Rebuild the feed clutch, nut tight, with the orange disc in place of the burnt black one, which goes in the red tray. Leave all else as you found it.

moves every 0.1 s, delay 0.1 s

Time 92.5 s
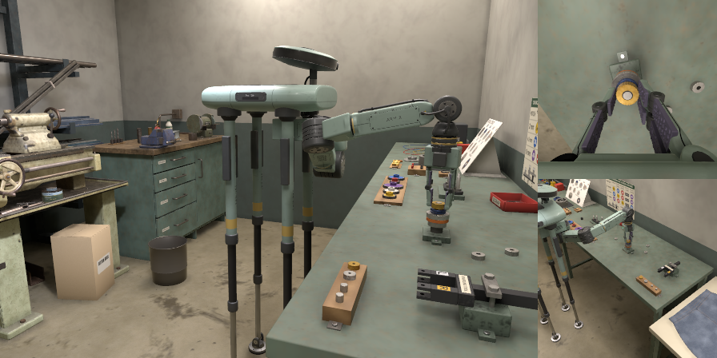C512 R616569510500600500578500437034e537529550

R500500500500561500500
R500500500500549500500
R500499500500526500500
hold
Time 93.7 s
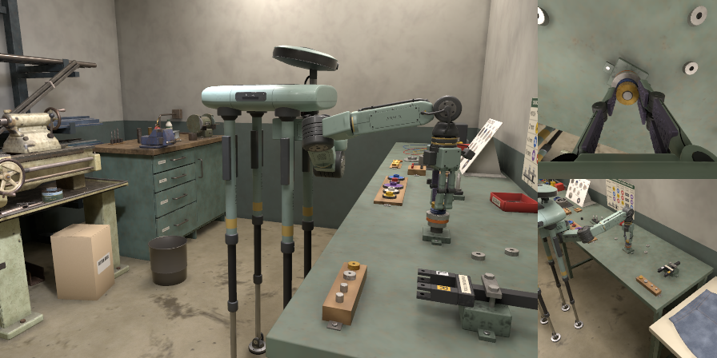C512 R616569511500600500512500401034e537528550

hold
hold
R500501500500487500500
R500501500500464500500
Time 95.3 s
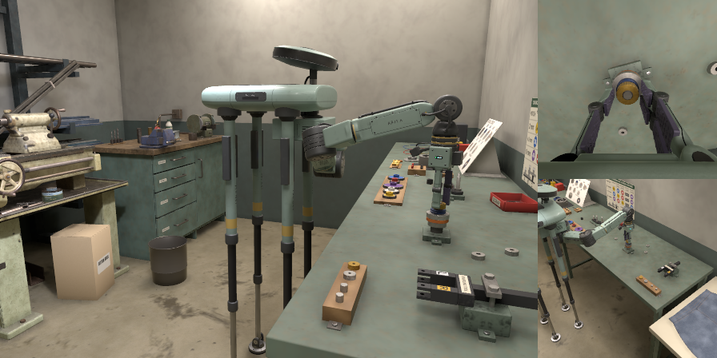C512 R616569511500600500549500587042e538535547

R501500500500440500500e501496501
R500500500500439500500
R500500500500438500500e500500500
R500501500500440500500e499495502
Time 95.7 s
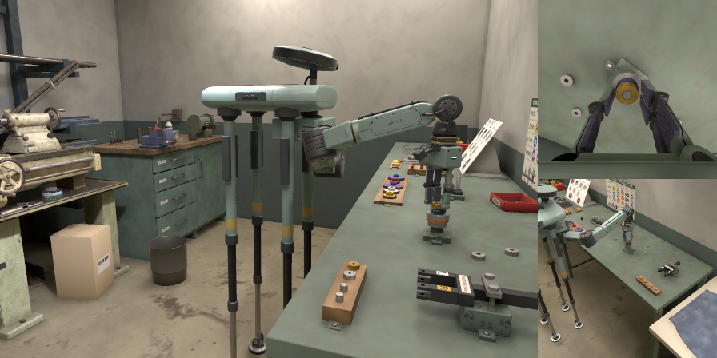C512 R616569510500600500466500594042e538536547

R500499500500439500500e500499500
R500500500500438500500e499498501
R500500500500440500500e500497501
R499500500500439500500
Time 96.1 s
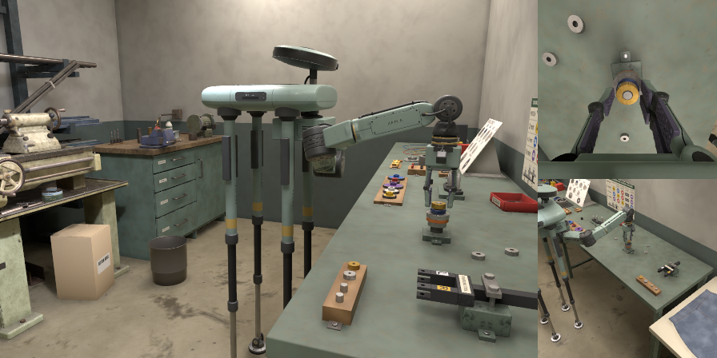C512 R616569510500600500406500534042e538535547

R500500500500438500500e500500500
R501501500500439500500e500496501
R500499500500452500483
R500500500500474500500
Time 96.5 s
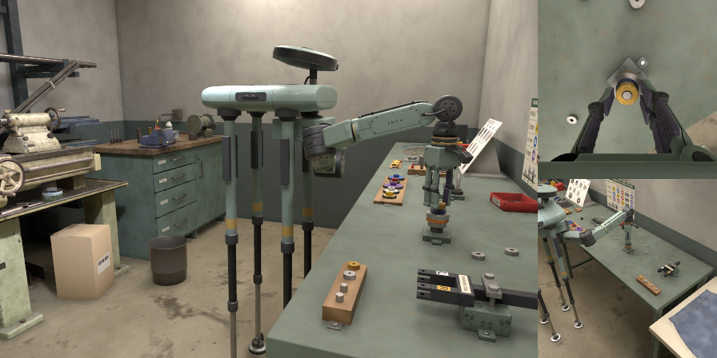C512 R616569511500600500413500451042e538534548

hold
hold
hold
hold
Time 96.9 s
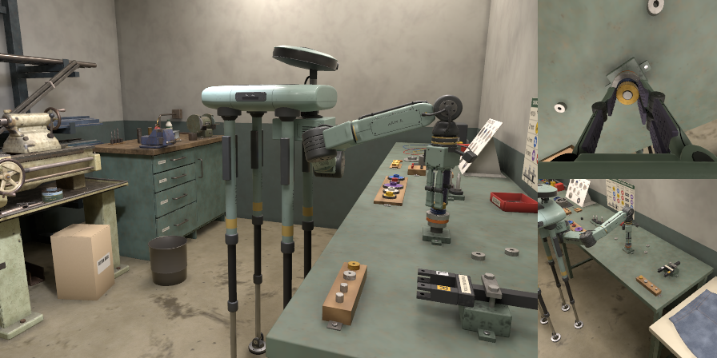C512 R616569510500600500420500440034e538536547

hold
hold
R499500500500513500500e499494502
R499500500500536500500
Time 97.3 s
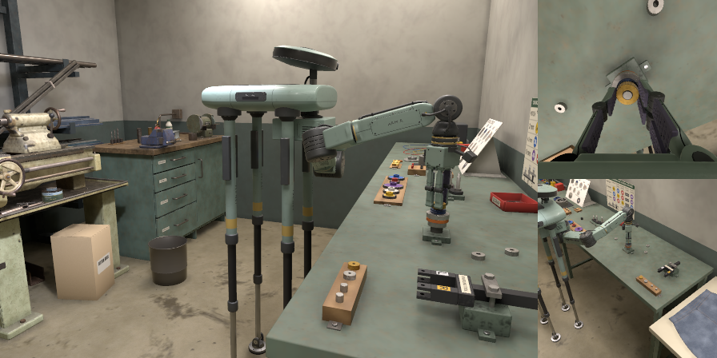C512 R616569510500600500419500442034e538536547

R499500500500554500500e499489504
R499500500500561500500e498486506
R499500500500561500500
R499500500500561500500e500487505
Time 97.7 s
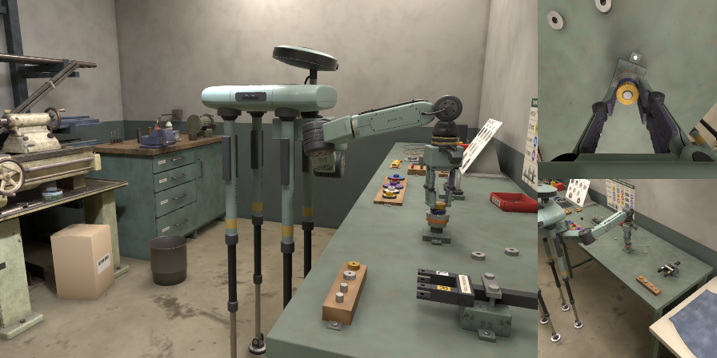C512 R616569510500600500401500512034e537531549

R499500500500561500500e500497501
R499500500500563500500
R500500500500561500500
R500500500500561500500e500500500
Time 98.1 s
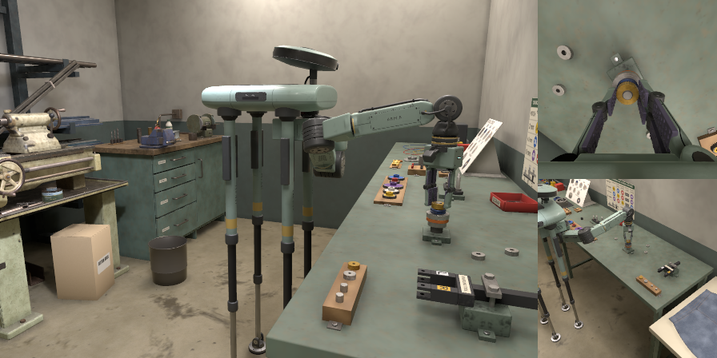C512 R616569510500600500445500583034e537529550

R500500500500562500500
R500500500500562500500e500503499
R500500500500561500500
R500500500500560500500
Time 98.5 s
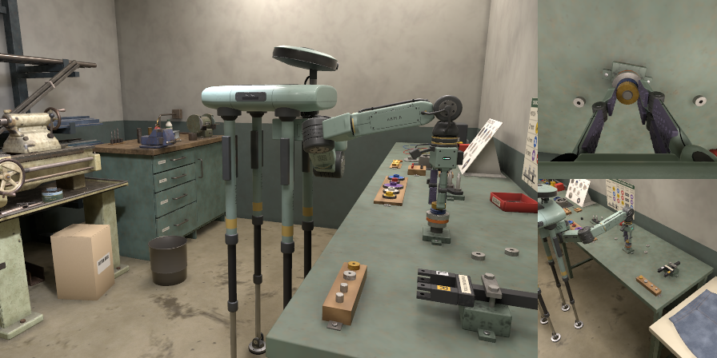C512 R616569510500600500529500596034e537529550

R500500500500562500500e500501499
R500500500500562500500
R500500500500561500500e500502499
R500500500500560500500
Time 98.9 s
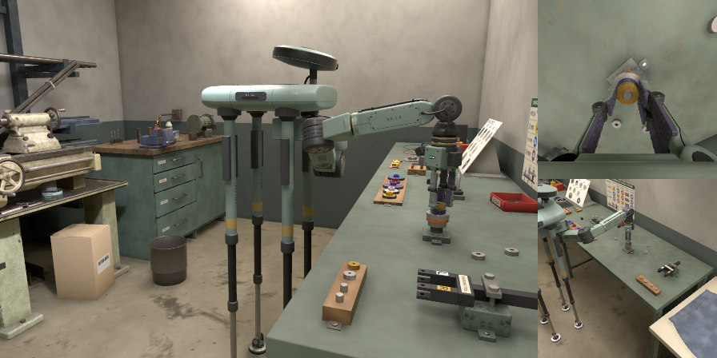C512 R616569510500600500596500529034e537529550

R500500500500560500500
R500500500500561501500e501502499
R500500500500561501500
R500500500500560501500e501502499
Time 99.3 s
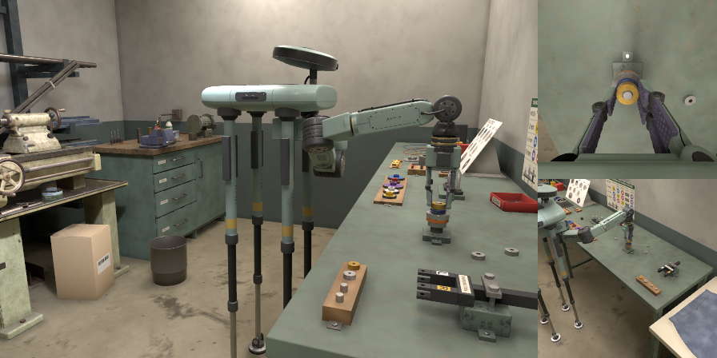C512 R616569511500600500590500455034e537529550

R500500500500561501500
R500500500500561501500
R500500500500548500500e501500500
R500500500500525500500
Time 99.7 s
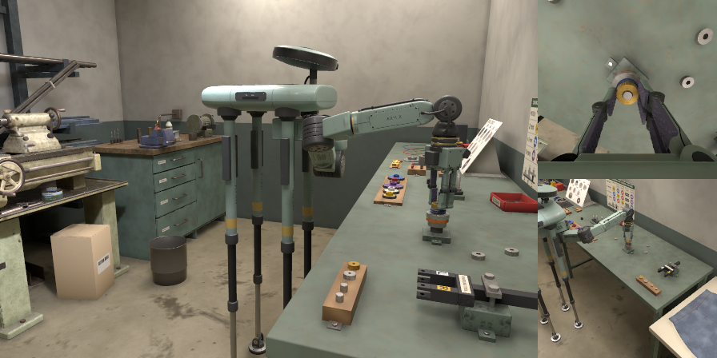C512 R616569511500600500524500403034e537528550

R500500500500507500500
hold
hold
R499500500500500500510
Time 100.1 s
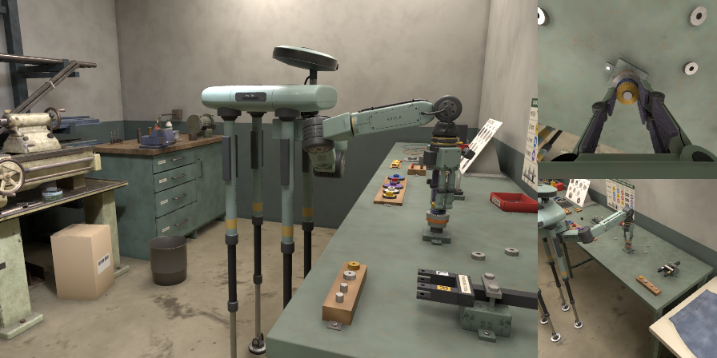C512 R616569511500600500512500401034e537529550

R499500500500500500508
hold
hold
R501500500500487500500
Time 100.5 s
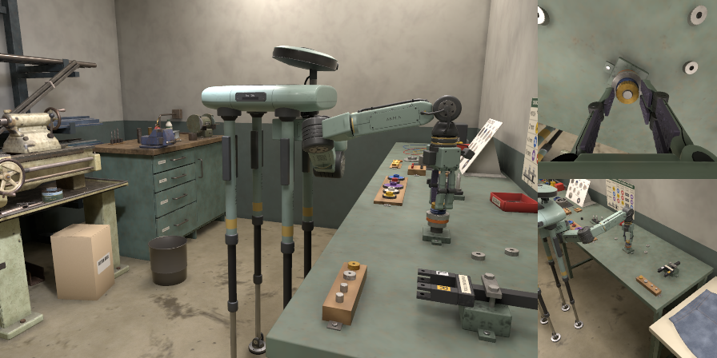C512 R616569511500600500512500401042e537529550

R501500500500464500500
R500500500500446500500e501511495
R500500500500439500500
R500500500500440500500e502511495
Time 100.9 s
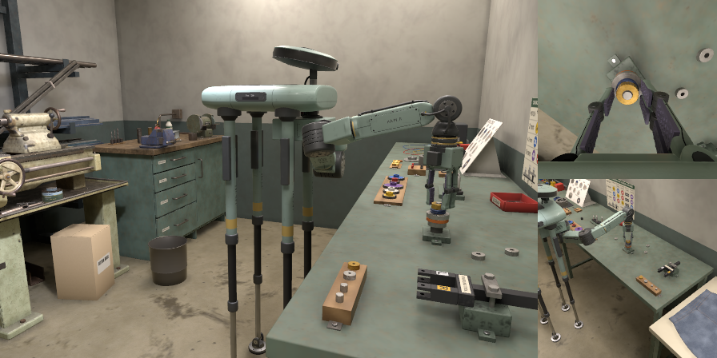C512 R616569511500600500570500429042e537533548

R500501500500439500500e502509496
R500500499500439501500e501498501
R500500500500438500500e501499500
R500499500500440500500e502503498
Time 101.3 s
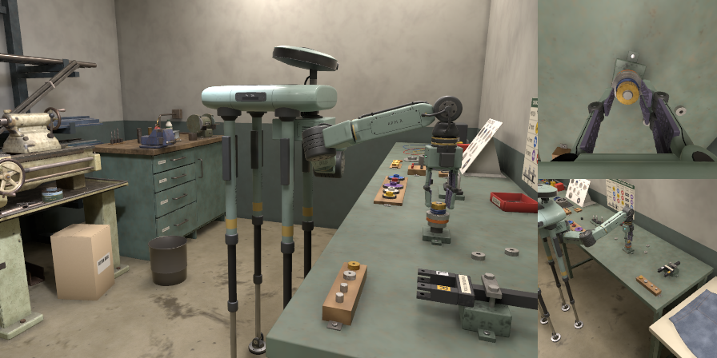C512 R616569510500600500600500496042e538535547

R500501500500439500500e500499500
R500500500500439500500e500497501
R500500501500439500500
R500500500500440500500e500499500
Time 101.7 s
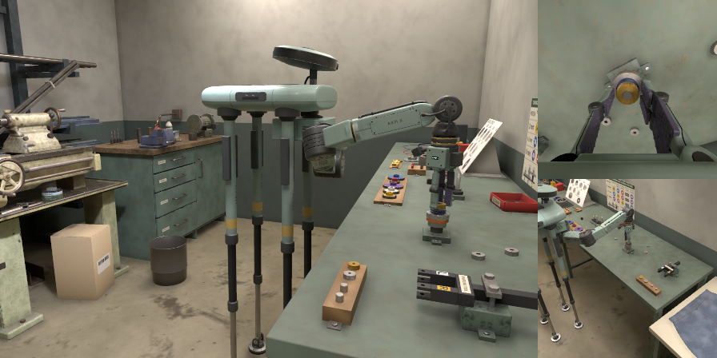C512 R616569511500600500558500581042e538536547

R501500500500440500500e499495502
R500499500500439500500
R500500500500438500500e500500500
R500501499500440500500e499496502
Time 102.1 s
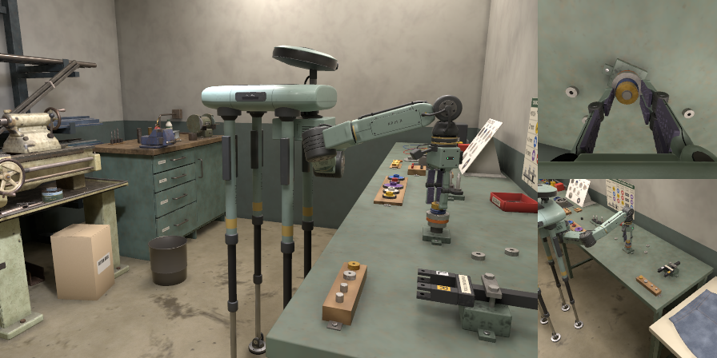C512 R616569511500600500486500599042e538535547

R499500500500440500500e500500500
R500500500500439500500e500500500
R501500500500439500500e500497501
R500500500500438500500
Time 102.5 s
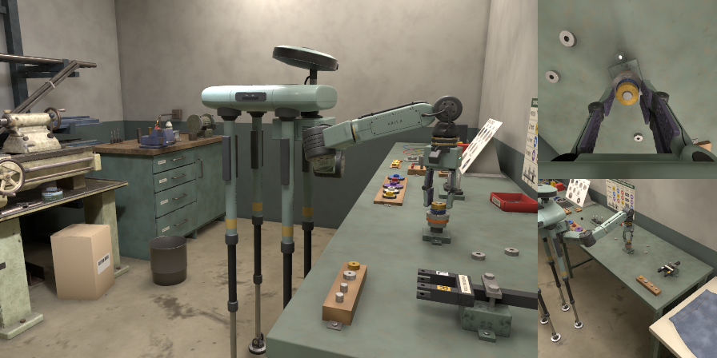C512 R616569510500600500415500553042e538535547

R500500500500440500500e500503499
R500500500500438500500e500496501
R500500500500439500500e499498501
R500500501500452500483
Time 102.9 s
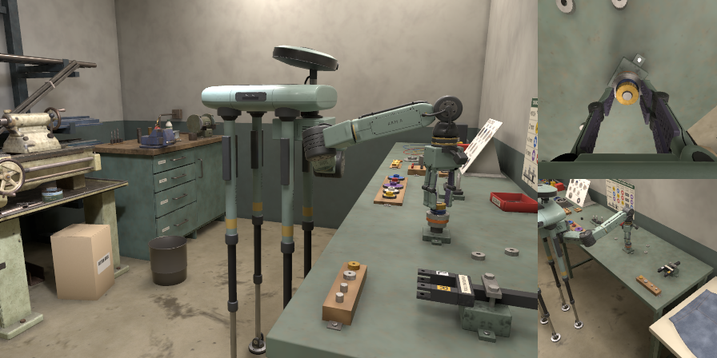C512 R616569510500600500405500470042e538535547

R500500500500476500500
hold
R500500500500499500500
hold
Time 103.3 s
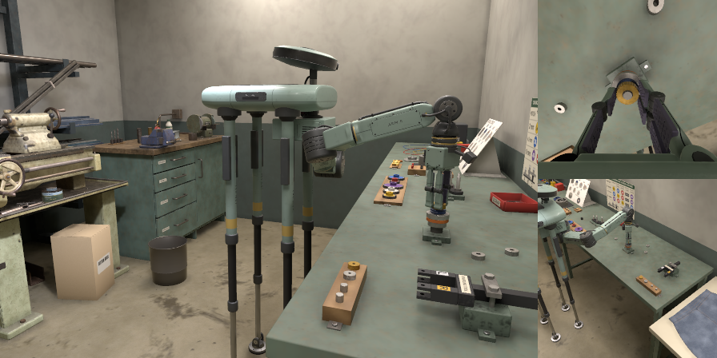C512 R616569511500600500419500441034e538536547

hold
hold
hold
R499500500500513500500
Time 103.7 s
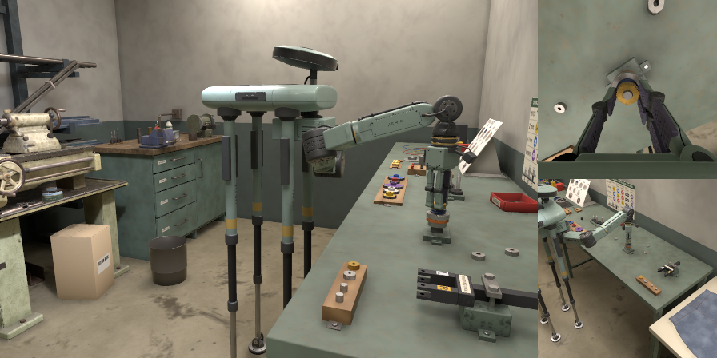C512 R616569511500600500420500441034e538536547

R499500500500536500500e499491503
R499500500500554500500
R499500500500561500500e499486505
R499500500500561500500
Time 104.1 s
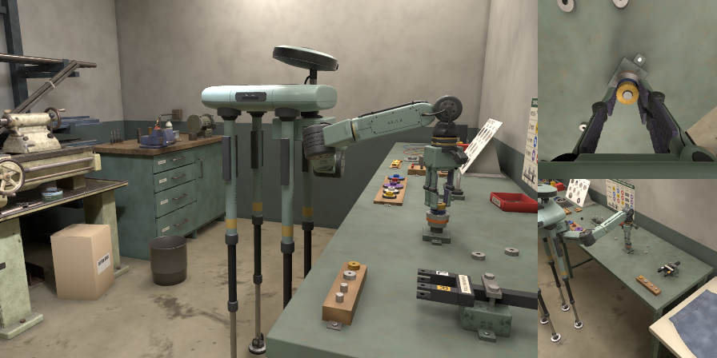C512 R616569511500600500400500490034e538534548

R499500500500562500500e499485506
R499500500500562500500
R499500500500562500500e500497501
R499500500500561500500
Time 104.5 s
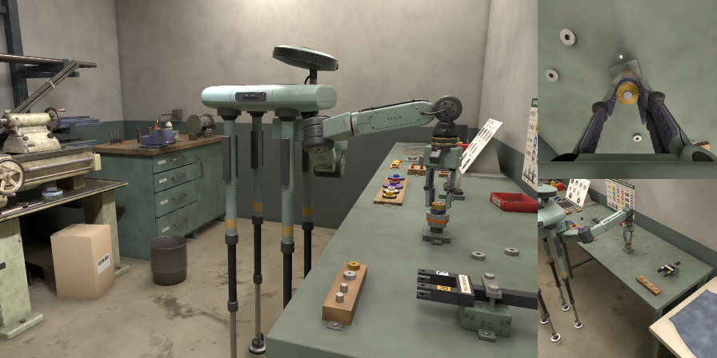C512 R616569510500600500428500570034e537529550

R499500500500562500500e499501500
R499500500500561500500
R499500500500562500500
R499500500500562500500e500502499
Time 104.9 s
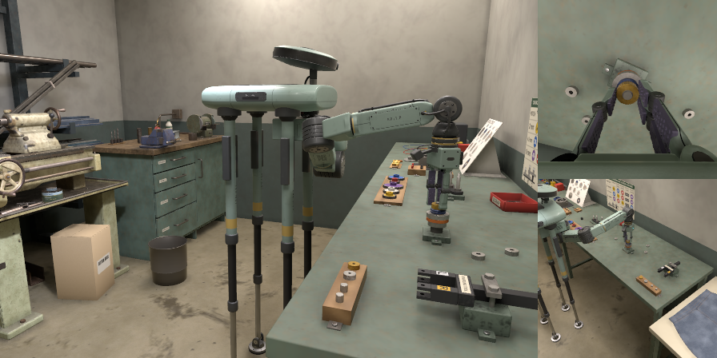C512 R616569510500600500508500600034e537529550

R500500500500560500500
R500500500500561500500e501501499
R500500500500560500500e499501500
R500500500500560500500
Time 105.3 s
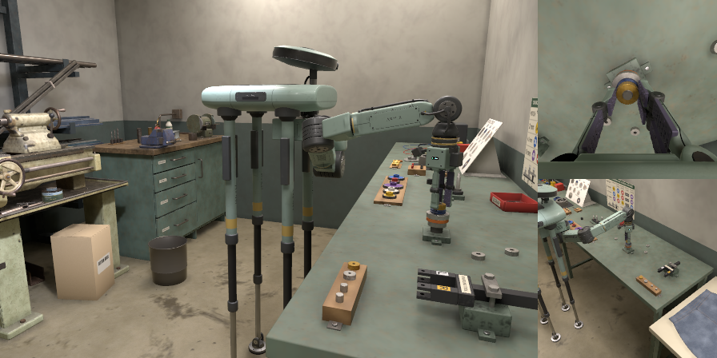C512 R616569510500600500582500558034e537529550

R500500500500561500500e500503499
R500500500500561500500
R500500500500560500500e501502499
R500500500500561500500
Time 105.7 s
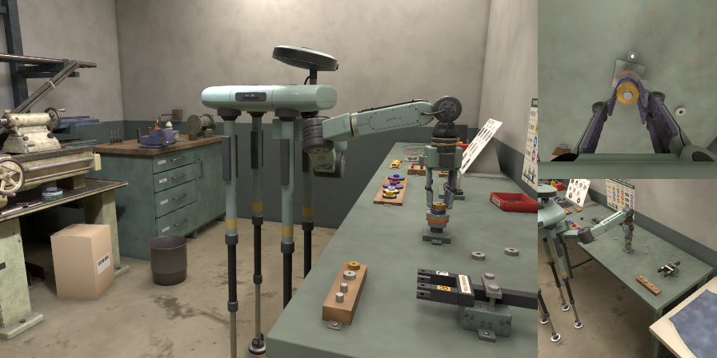C512 R616569510500600500594500466034e537529550

R500500500500562500500
R500500500500562500500e499500500
R500500500500563500500
R500500500500550500500
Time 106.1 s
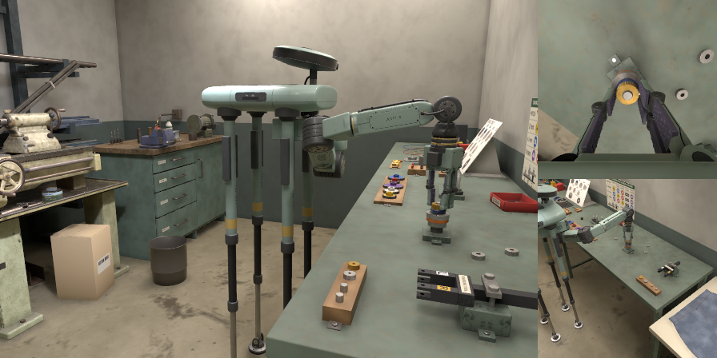C512 R616569511500600500546500411035e537528550

R500500500500527500500
hold
hold
hold
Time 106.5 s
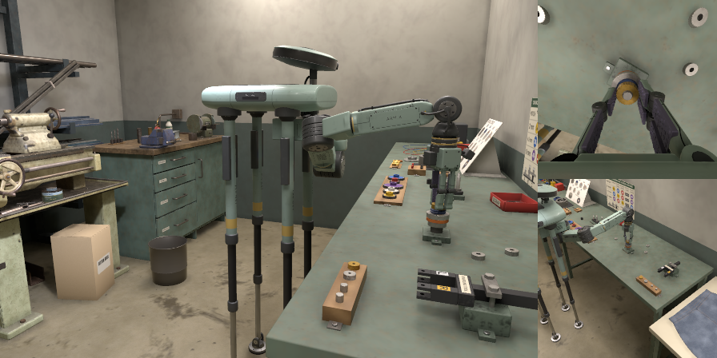C512 R616569511500600500514500401034e537528550

hold
hold
R499501500
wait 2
R499501500500501501515
hold
R500501500500501500500
hold
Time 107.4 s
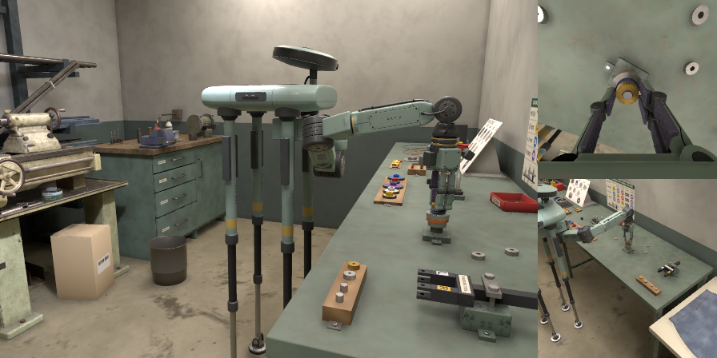C512 R616569510499600500513500401041e537528550

hold
hold
R500495500500500500531
R500486500e504499499
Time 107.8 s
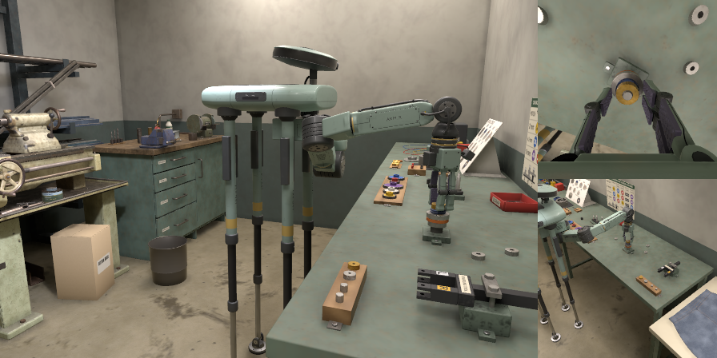C512 R616569511500600500512500401049e537528550

R493477503e498500501
R480472508e487499504
R468469512e478499507
R464467514e476498509
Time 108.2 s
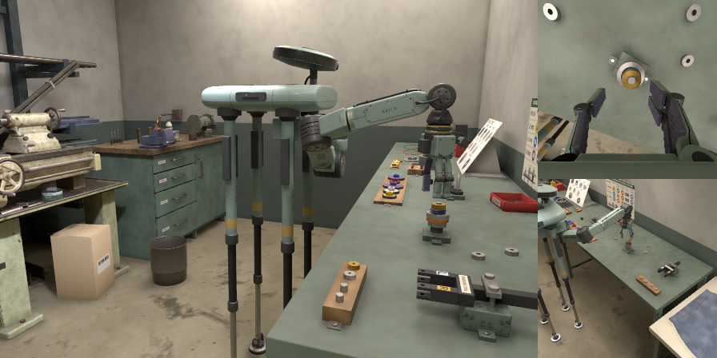C512 R610560513500600500512500401074e535527551

R469472512e480500508
R478479509
R487489505
R494495502
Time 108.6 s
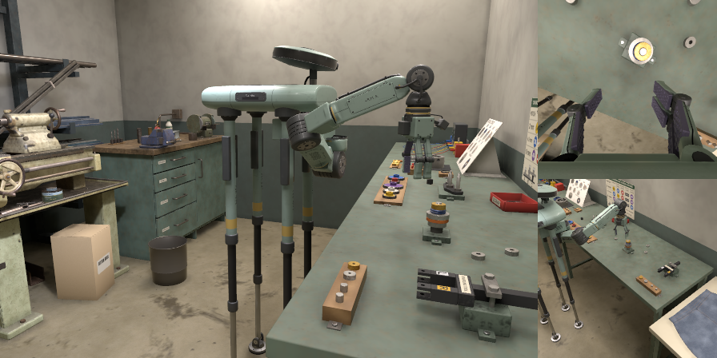C512 R598549517500600500512500401080e526526555

hold
hold
hold
hold
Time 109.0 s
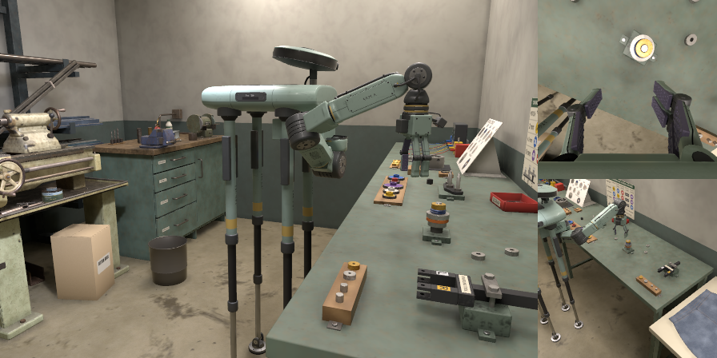C512 R598548517500600500512500401080e526526555

hold
hold
hold
hold
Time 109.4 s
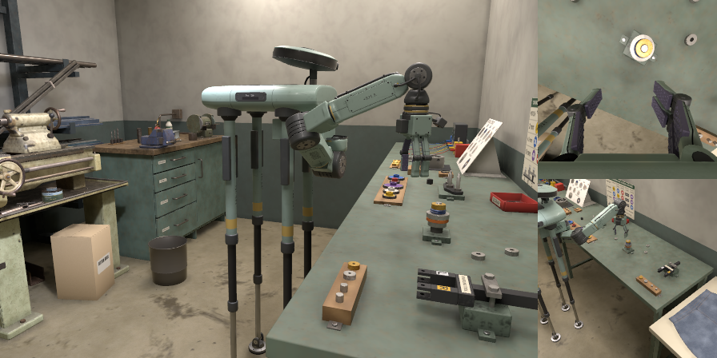C512 R598548517500600500512500401080e526526555

hold
hold
hold
hold
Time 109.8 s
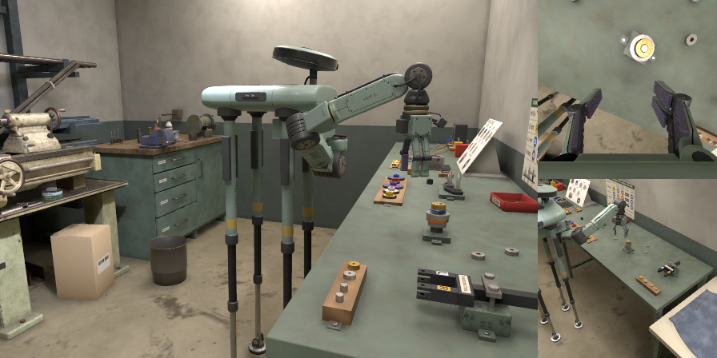C512 R598548517500600500512500401080e526526555

done
